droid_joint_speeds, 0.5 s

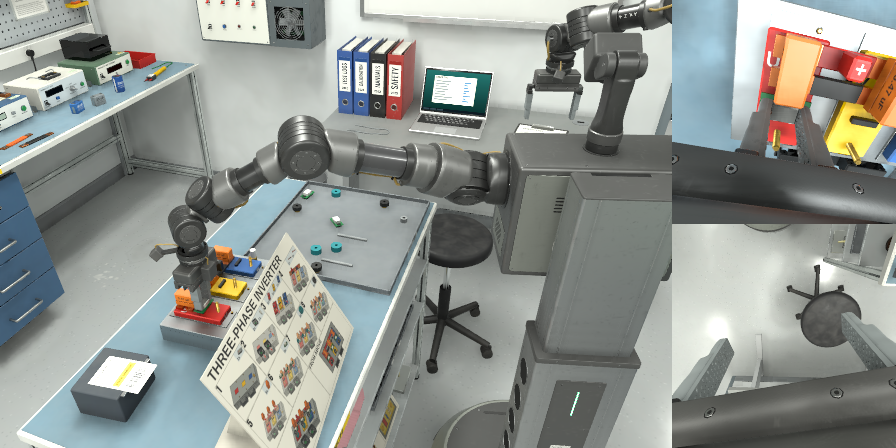R joints 154 -7 -134 95 -28 59 -160, 457 -3 348, 0 0 -100, 0 100 0, 110. L joints 38 120 -118 61 -21 50 -42, -95 858 97, -1 0 -100, 98 -22 -1, 25. Torso joints 715. Base. Camera -999 424 928, 83 10 -55, 10 -99 -3

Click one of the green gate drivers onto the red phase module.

[0.00, -0.02, 0.01, -0.02, 0.00, 0.01, 0.01, 0.00, 0.08, -0.06, -0.09, -0.07, 0.02, 0.00, 0.00, 1.00, -0.001, 0.000, 0.000, 0.000]
